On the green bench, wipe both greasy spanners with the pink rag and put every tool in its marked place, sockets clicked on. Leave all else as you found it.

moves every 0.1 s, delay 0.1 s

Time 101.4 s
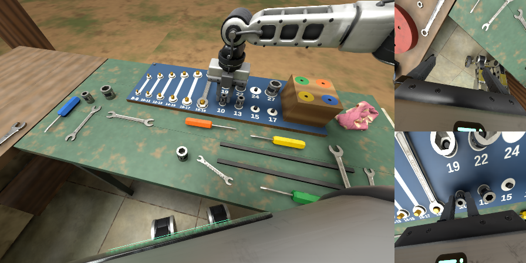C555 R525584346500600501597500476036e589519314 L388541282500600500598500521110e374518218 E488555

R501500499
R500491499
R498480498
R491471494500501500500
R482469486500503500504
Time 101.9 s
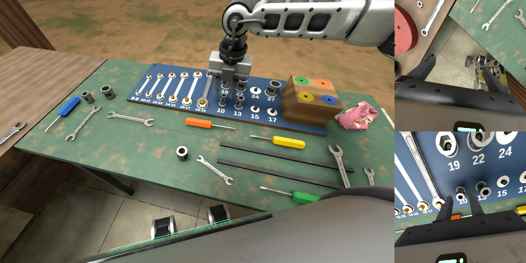C555 R524577345500600500597500476036e589516313 L388541282500600500598500521110e374518218 E488555

R470480477500505500500e483486506
R461494470500506500503e475491509
R456502466499506500500e470494510
R455503466499506500503e465497510
R456503466500507500500
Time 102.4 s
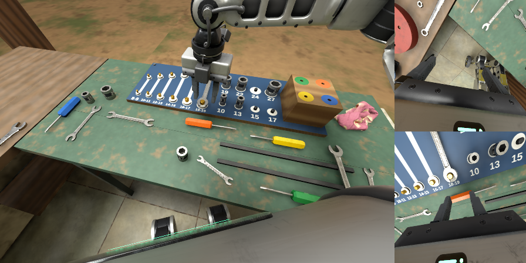C555 R504572330500600500594500466046e575511318 L388542282500600500598500521110e374518218 E488555

R456503466500507500500
R456503466500507501500
R455503467500507501505
R456503467500507500500
R456502466500506500503
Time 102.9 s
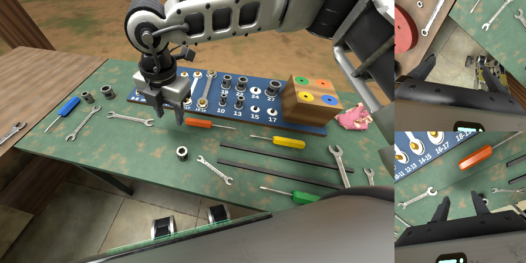C555 R480574311500600500589500454051e551511320 L388541282500600500598500521110e374518218 E488555

R456502466500506501500
R457503468500506501500
R466503475500505501500
R477502482500504500500
R489500491
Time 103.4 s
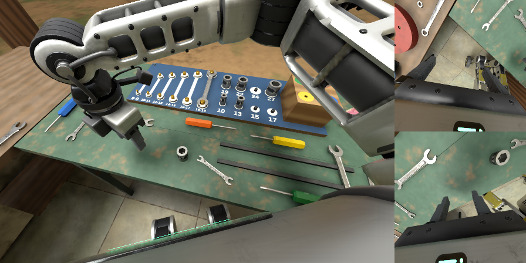C555 R460575297500600500584500445054e529512315 L388542282500600500598500521110e374518218 E488555

hold
R500500501
hold
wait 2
B499500496
B497500485
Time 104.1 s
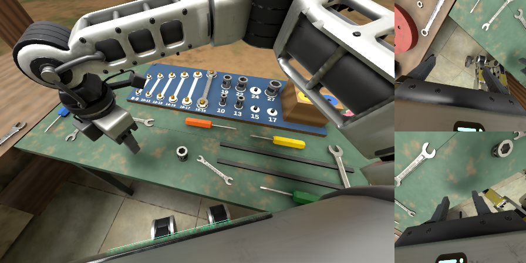C555 R459575296500600500584500445054e529512314 L388542282500600500598500521110e374518219 E488555

B494500470
L501500501 B491500455
R501500500 B488501442
L501500501 B487501434
B486501429
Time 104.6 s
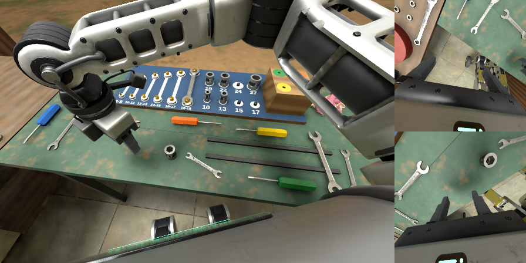C555 R460575296500600500584500445054e531512313 L389542282500600500598500521110e374518221 E488555

B486501429
B487501433
R500500500 B488501442
B490500453
B493500467
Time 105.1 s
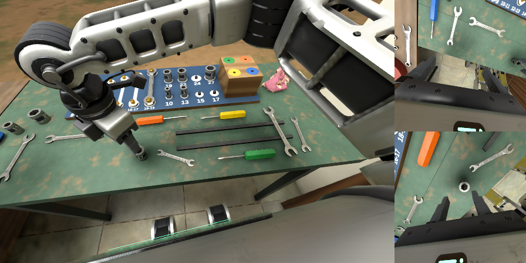C555 R460575296500600500584500445054e530512314 L389542282500600500598500521110e374518220 E488555

L499500499 B497500483
R499500500
L499500499
hold
hold
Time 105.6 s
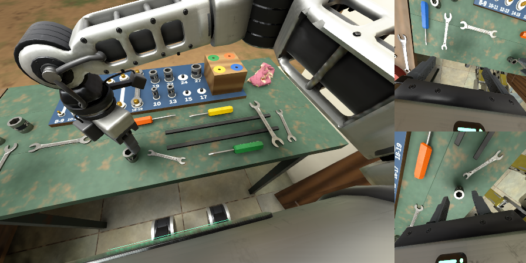C555 R460575296500600500584500445054e529512315 L388542282500600500598500521110e374518218 E488555

R500501500
R497508499
R494517497
R495526497
R497530498
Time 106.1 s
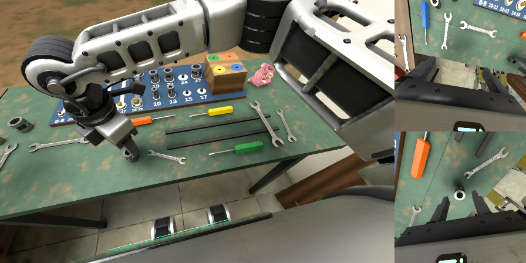C555 R458581295500600500584500445054e526515314 L388542282500600500598500521110e374518218 E488555

R498525500
R499516500
R500507500
hold
R500500500
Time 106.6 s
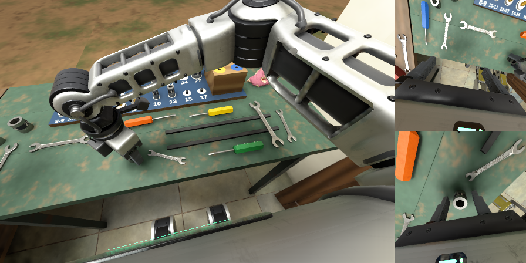C555 R458589295500600500584500445054e525519314 L388542282500600500598500521110e374518218 E488555

R500500500500500500460
R500500500500500500460
R500500500500500500461
hold
R500498500
R501491502
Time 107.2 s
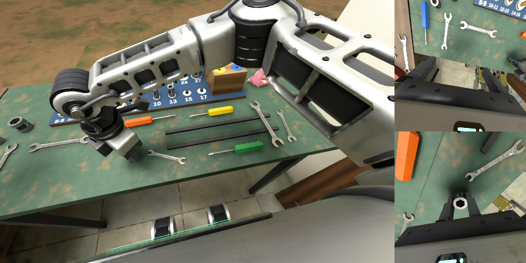C555 R458589295500600500584500445028e525519314 L388542282500600500598500521110e374518218 E488555

R504484506500501500500
R515485520500505500500
R525489535500508500500
R531493542499509500500
R532495543499509500500
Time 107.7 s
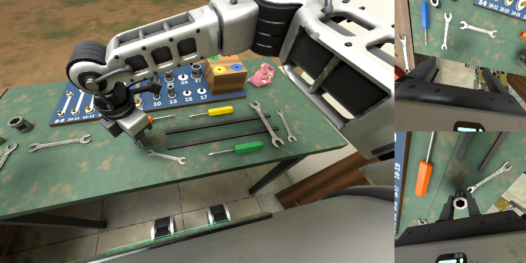C555 R467583308500600500578500437028e537516318 L388542282500600500598500521110e374518218 E488555

R532496543500510500500
R532496544501510500500
R532495543501510500500
R532495543500510500500
R531495543500509500500
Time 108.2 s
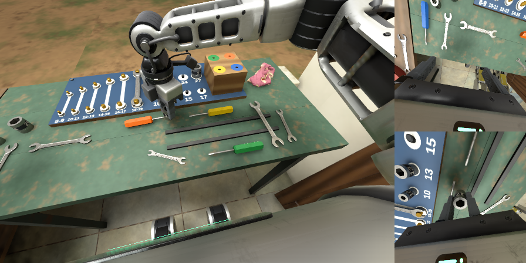C555 R484580331500600500565500424028e555515321 L388542282500600500598500521110e374518218 E488555

R531496544500509500500
R531495544500509500500
R532495543500510500500
R531495542501510499500
R529497540501509499500
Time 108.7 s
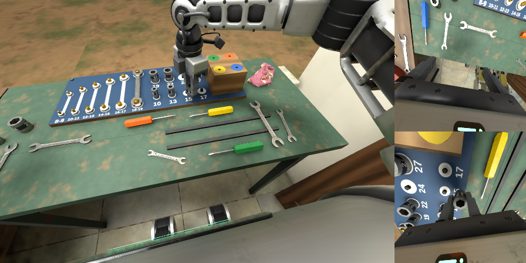C555 R501578355500600500550500414028e564516320 L388542282500600500598500521110e374518218 E488555

R521503529500506500500
R512509516500503500500
R504507506
hold
hold
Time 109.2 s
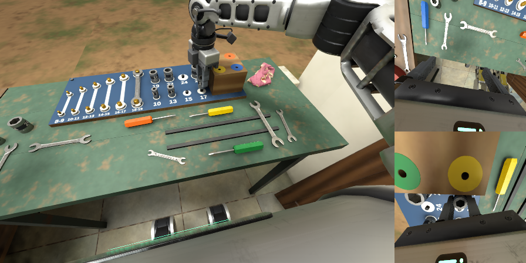C555 R507581363500600500545500411028e565518320 L388542282500600500598500521110e374518218 E488555

hold
hold
R500499500500501500500
R499499500
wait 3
R500503500
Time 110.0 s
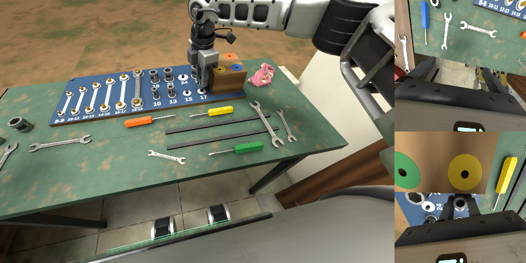C555 R507580363500600500545500410028e565518320 L388542282500600500598500521110e374518218 E488555

R500507500
R500509500
R500509500
R500510500
R499514499
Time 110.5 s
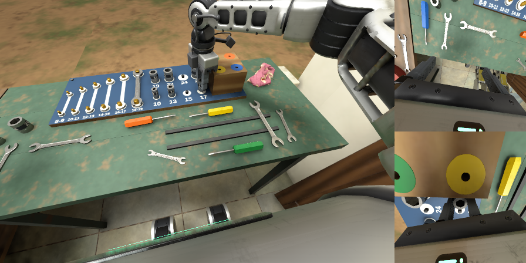C555 R507584363501600500544500410028e564520321 L388541282500600500598500521110e374518219 E488555

R499515500
R499518500
R499520500
hold
R499508500
